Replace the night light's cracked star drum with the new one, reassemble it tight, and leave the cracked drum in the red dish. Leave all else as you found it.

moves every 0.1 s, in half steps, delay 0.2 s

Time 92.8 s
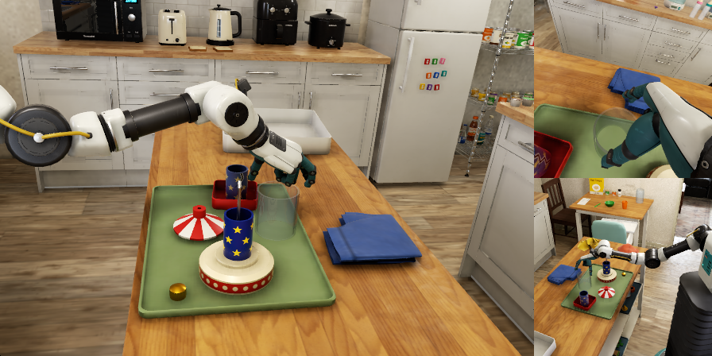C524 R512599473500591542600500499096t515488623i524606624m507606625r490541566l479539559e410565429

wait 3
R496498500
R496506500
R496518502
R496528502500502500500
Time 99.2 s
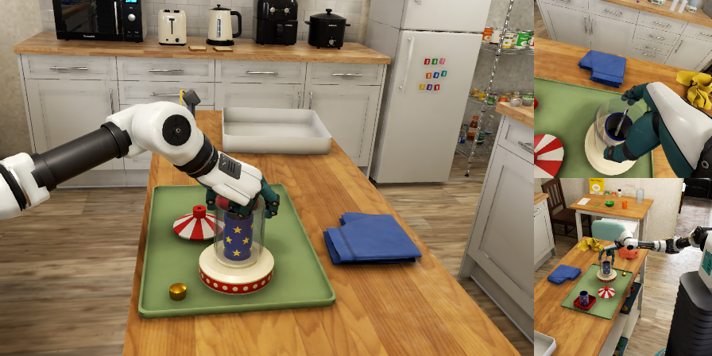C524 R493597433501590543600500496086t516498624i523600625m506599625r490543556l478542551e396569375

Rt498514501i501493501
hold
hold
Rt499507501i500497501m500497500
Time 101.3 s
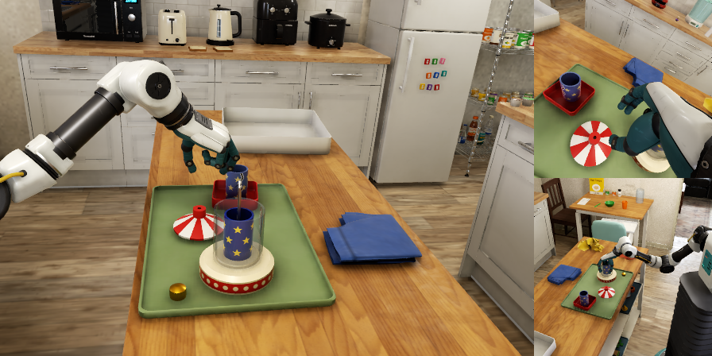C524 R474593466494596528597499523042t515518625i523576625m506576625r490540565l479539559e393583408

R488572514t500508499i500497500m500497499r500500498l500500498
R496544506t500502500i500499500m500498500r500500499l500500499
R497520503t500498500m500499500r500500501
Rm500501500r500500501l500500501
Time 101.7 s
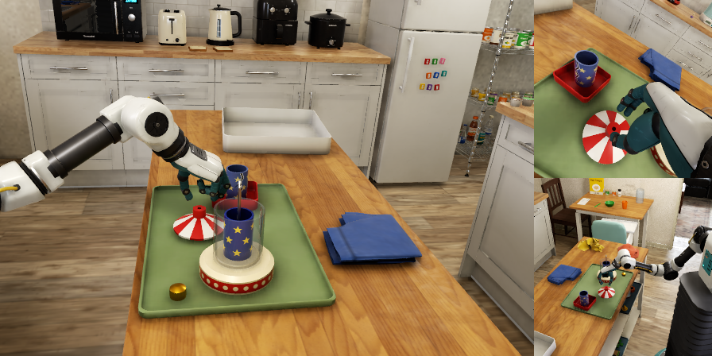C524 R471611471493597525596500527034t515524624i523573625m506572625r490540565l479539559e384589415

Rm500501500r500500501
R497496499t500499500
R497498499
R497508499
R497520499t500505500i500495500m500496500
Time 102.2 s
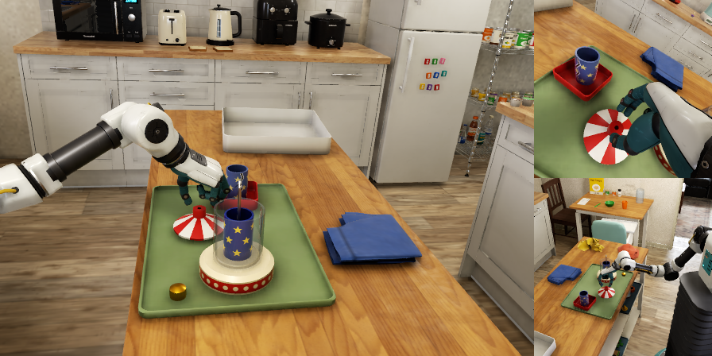C524 R471612471493597525596500527037t515521624i523573625m506573625r490540566l478539559e383589415

R496528500
R496526500501500497500t500505500i500495500m500495500
R498514501t500499500i500495500m500495500
R498504501t500499500i500495500m500496500
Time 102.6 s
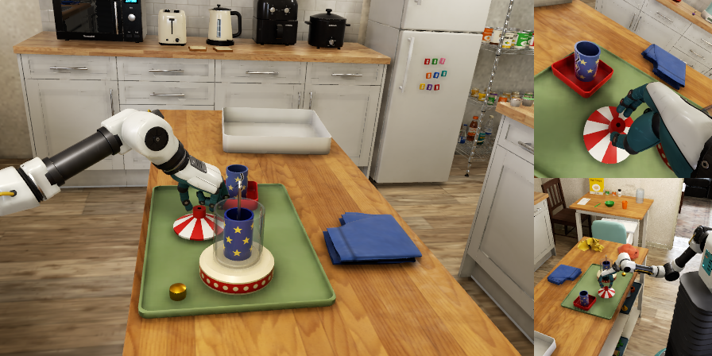C524 R471617470493597525596500527031t515524624i523569625m506570625r490540566l478539559e382590414

Ri500495500m500495500
Ri500495500m500495500
Ri500495500
Ri500499500m500495500
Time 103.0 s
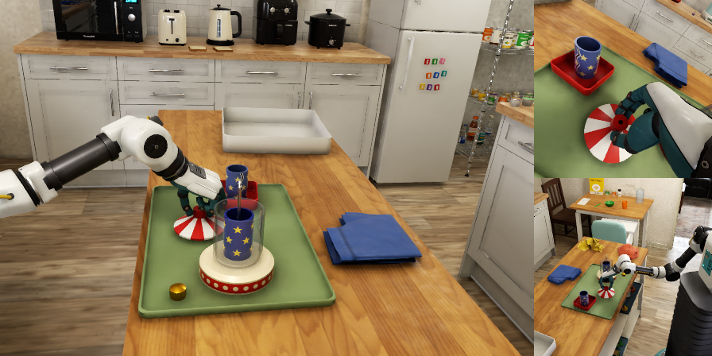C524 R471619470494597525596499527026t515524625i523564625m506565625r490540566l478539559e381590414

Rm500495500
Rt500503500i500498500m500499500
Rt500509499i500495499m500498499r500500499l501500499
Rt501515497i499493498m500497498r500500497l501500497
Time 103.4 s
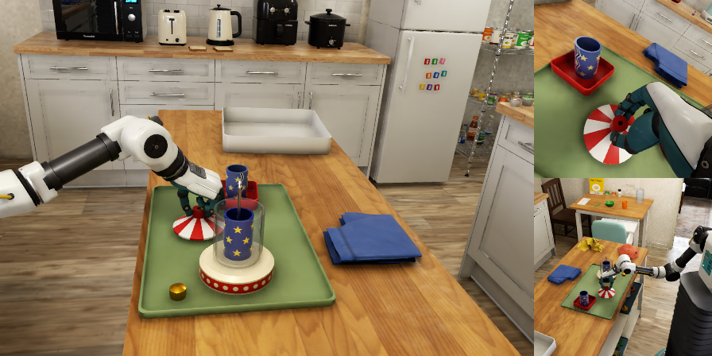C524 R471619470494597525596499527023t515522625i524561626m506560626r490540566l478539559e381590414

Rt501513497
R498486501t501513497i499493498m500494497r500500497
R497472499r500500497l501501497
R497448499
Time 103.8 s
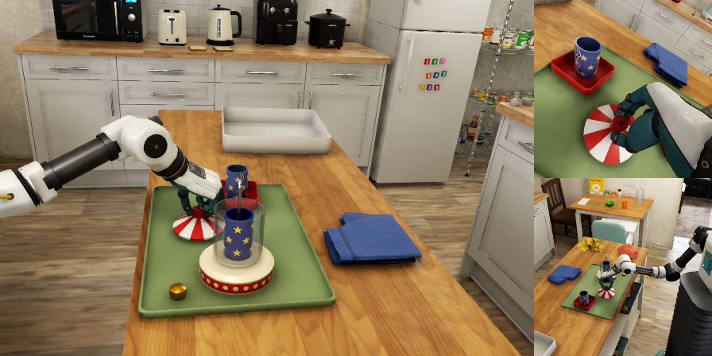C524 R471619470494597525596499527021t515525625i524560626m506561625r490540564l479539557e381590414

R499428498r500500497
R502404495t501514497i498492498m499493498r500501497l500500498
R506390489t501515496m499492497l500500498
R509386481t502517496i498491497r500501497l500500498
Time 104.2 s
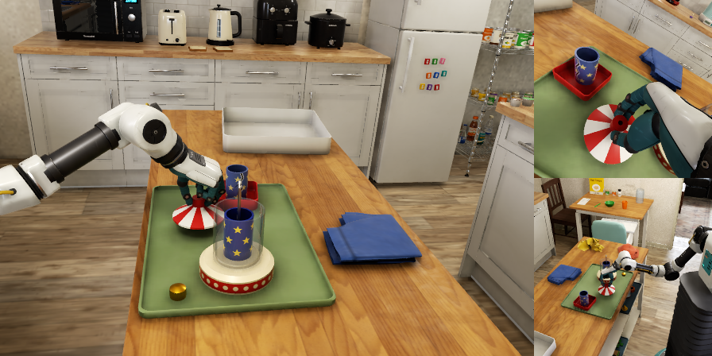C524 R471610470494597525596499527020t515525625i524560626m507561625r490540561l479540554e383589414

R514386472l500501498
R518392462498502501500r500501498
R523396453
R532406443500502500500
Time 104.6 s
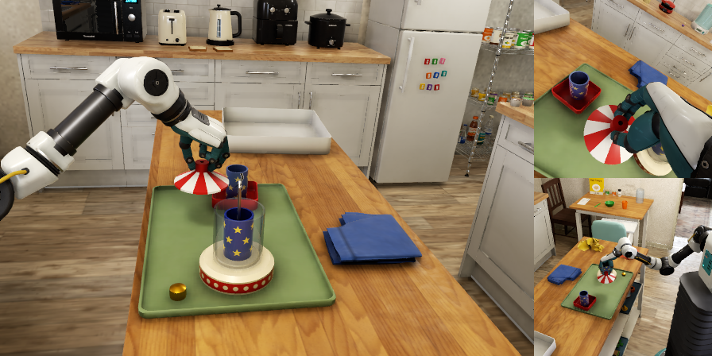C524 R473588466494597525596499527020t515525625i524559626m506560626r490541558l479540552e394583411

R538418432500502500500r499501499l500501500
R546434419500504500500
R549452412499504498500
R550482413
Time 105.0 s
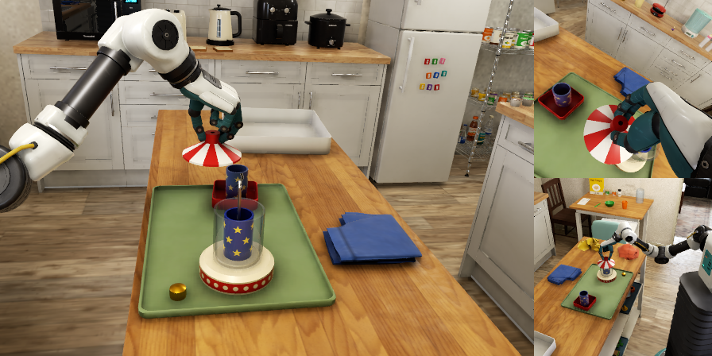C524 R480569454494597525597499525020t515525625i524559626m506560625r490542557l479541551e406571400

R546506419499504498500
R529522446
R513524475
R502514495
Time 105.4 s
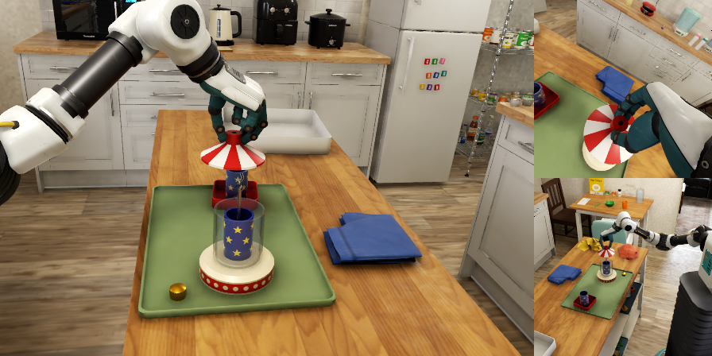C524 R491565436495597524597499523020t515525625i524559626m506560625r490542556l478542551e409559382

hold
hold
R498500501502500499500
R498504501
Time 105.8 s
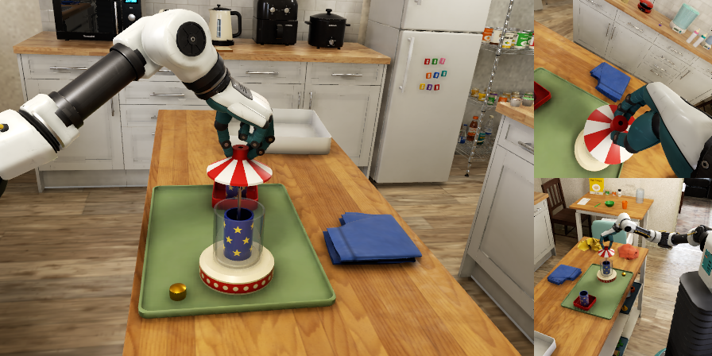C524 R493568433496597525598499522020t515525625i524559626m506560625r490542556l478542551e408558378

R498506501502500499500
R498508501
R496512502
R496514502
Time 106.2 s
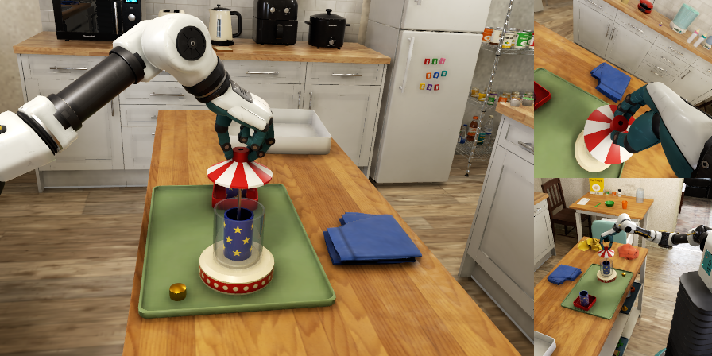C524 R493570433496597526598498522020t515525625i524559626m506560625r490542556l478542551e408558378

R496520502
R498526501
R498538501
R496542502
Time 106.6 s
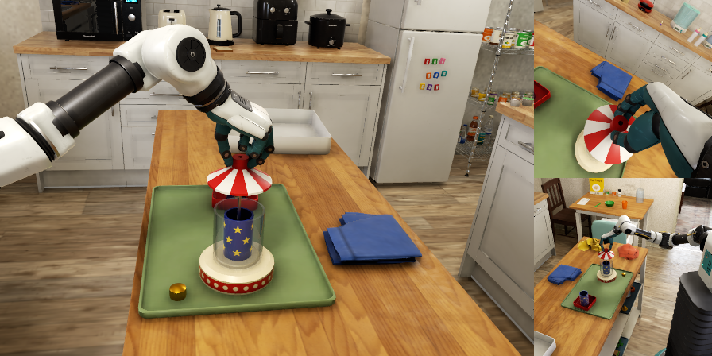C524 R493573433496597526598498522020t515525625i524559626m506560625r490542556l478542551e406559377

R496540502
R498530501
R498520501
R496514502
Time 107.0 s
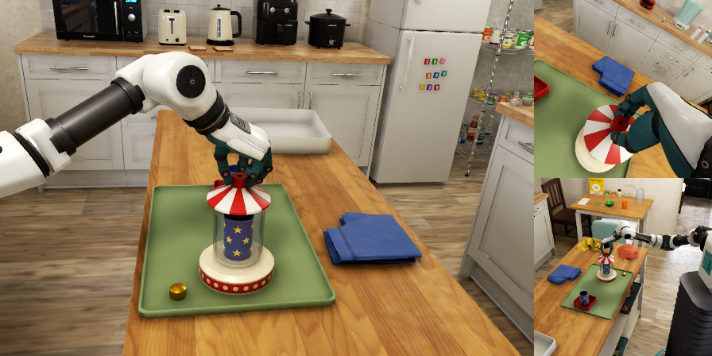C524 R493583433496597526597498522020t515525625i524559626m506560625r490542556l478542551e404563377

R496506502
hold
hold
Rt502508498i499495498m500496498
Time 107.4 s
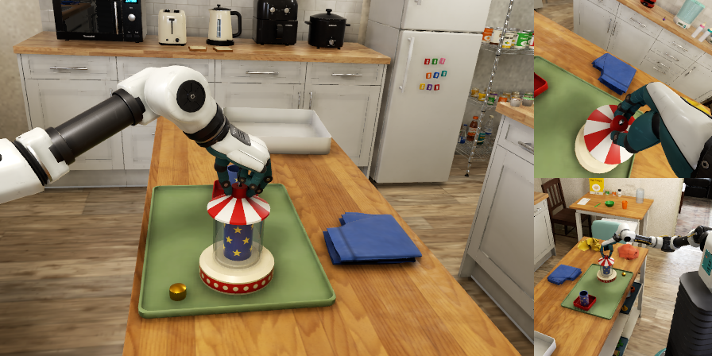C524 R493586433496597526597498522020t515525625i524559626m506560625r490542556l478542551e403565378

R498496501t499500500i500499500m500499500
R498494501t500498500i500502500m500502500
R498490501t500496500i500504500m500504500
R496480502t500491499i501515499m500513499r500499502l500499501
R496466500t500500499i500507500m500505500r500498503l500500503
R483454492496506500500t500497500i499509500m500508500r500499506l501498505
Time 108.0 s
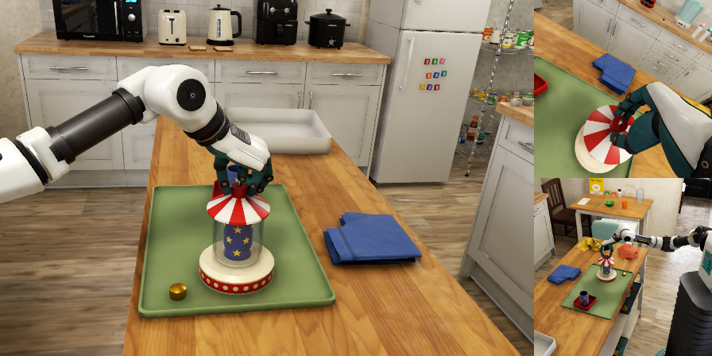C524 R493586433496597526598498522026t515521625i524562626m506563625r490542556l478542551e403564378

R470452480491516499500t500503500i499503500r500499505l500499503
R447470462485528500500l501497504
R430496449480538500500r500500502
R425532447478538500500r500500502l501499503
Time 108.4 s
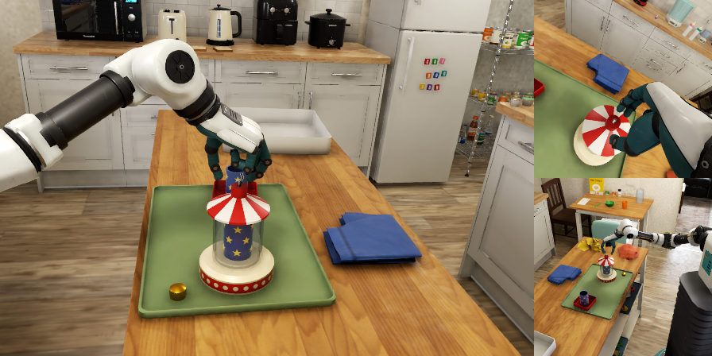C524 R489577430498598522599498515038t515519624i524572626m506572625r490540562l478540555e403560374

R435558454479536502500r500500502
R448580464484530503500r500500502
R458594472486524504500r500500502l500500501
R470600480491516504500
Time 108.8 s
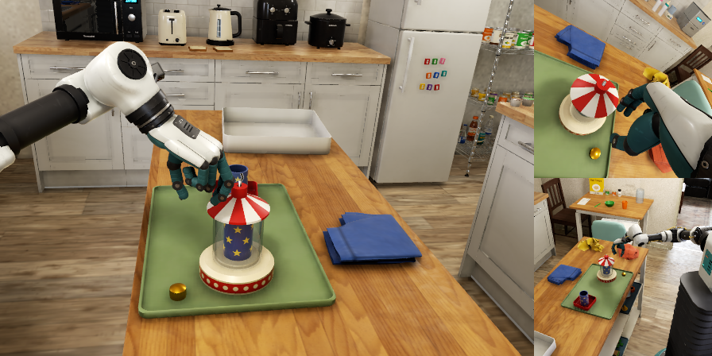C524 R475586418502600507599499488038t515520624i524573626m506573625r490540564l479539559e397554360

R478604485493512503500
R485600491494508502500
R490592496
R496568500
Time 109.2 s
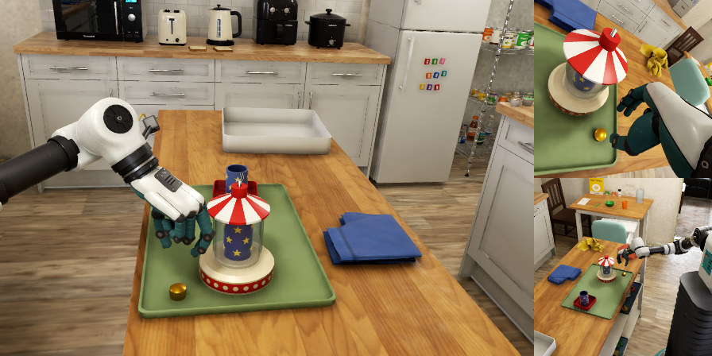C524 R470607414500600501597500476038t515520624i524573626m506573625r490540566l478539559e385571366

R498544501499502498500
R499518503
R498504501500500500500
hold
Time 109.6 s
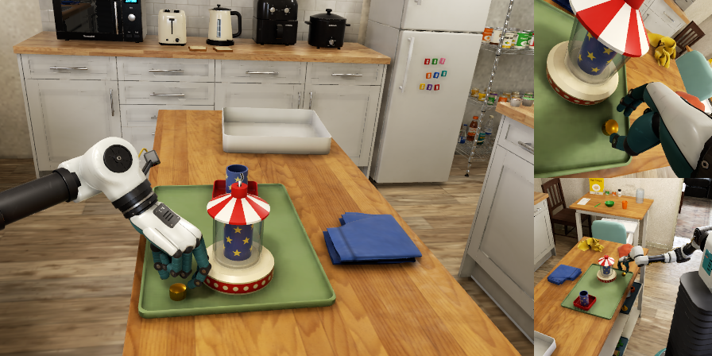C524 R469621413500600500597500475038t515520624i524573626m506573625r490540566l478539559e378580373

hold
hold
R499496503
R500496504
hold
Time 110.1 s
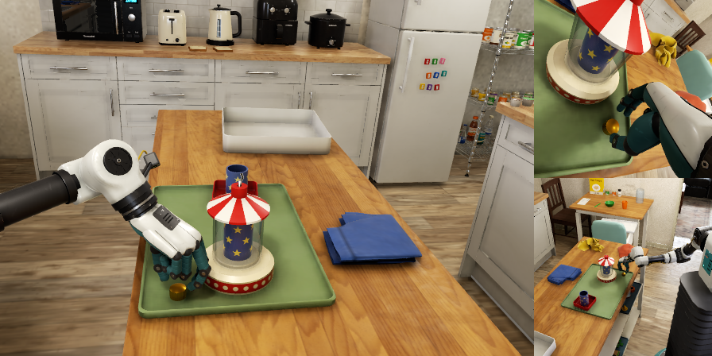C524 R469621413500600500597500475038t515520624i524573626m506573625r490540566l478539559e378581373

hold
hold
R499510503
R497524503t500505500i500495500m500495500
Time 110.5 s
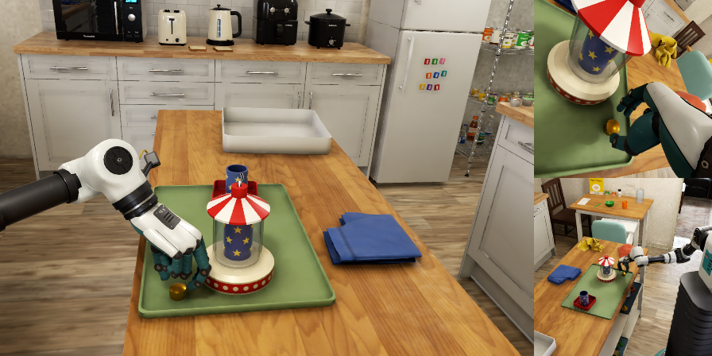C524 R469621414500600500597500475038t515520624i524573626m506573625r490540566l478539559e378581373

R497532503
R499528503i500494500m500495500
R499516503t500499500i500494500m500495500
Ri500494500m500495500
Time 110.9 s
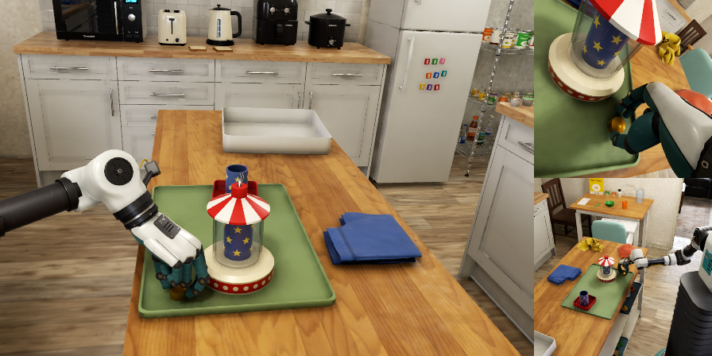C524 R469626414500600500597500475030t515524624i524569626m506569625r490540566l478539559e377583376

R498498501i500494500m500495500
Ri500494500m500495500
Ri500494500m500495500
Ri500493499m500495500
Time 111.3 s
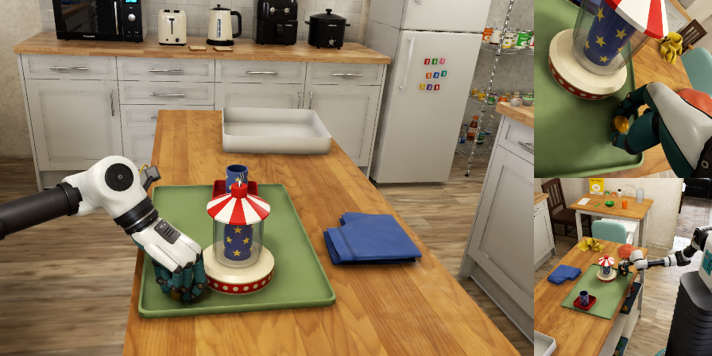C524 R469627414500600500597500475025t515523624i524563626m506563625r490540566l478539559e376584377

Ri500492499m500499499
Rt500504500i499497499m500499499
Rt501511498i499497498m500497498r500500499l501501499
Rt502517497i498495498m500494498r500500497l501500497
